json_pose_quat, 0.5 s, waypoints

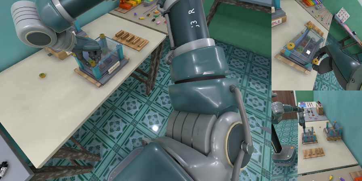R 497 -144 120, 0 1 -100, 25 -97 -1, 18, tips 15 30 124, 24 63 125, 6 63 124, -10 43 56, -22 42 50. Base. Head -41 57. Camera 107 -48 453, 41 -36 -84, -65 -76 0
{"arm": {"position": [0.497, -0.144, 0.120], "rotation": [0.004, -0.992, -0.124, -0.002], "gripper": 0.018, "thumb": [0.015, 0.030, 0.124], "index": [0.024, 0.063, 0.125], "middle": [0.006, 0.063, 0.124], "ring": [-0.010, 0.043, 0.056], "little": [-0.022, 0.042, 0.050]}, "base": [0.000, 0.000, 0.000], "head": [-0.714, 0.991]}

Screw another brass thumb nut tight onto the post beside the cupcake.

{"arm": {"position": [0.497, -0.145, 0.122], "rotation": [0.001, -0.992, -0.128, 0.001], "gripper": 0.003, "thumb": [0.016, 0.032, 0.124], "index": [0.024, 0.062, 0.125], "middle": [0.006, 0.062, 0.124], "little": [-0.021, 0.041, 0.051]}}
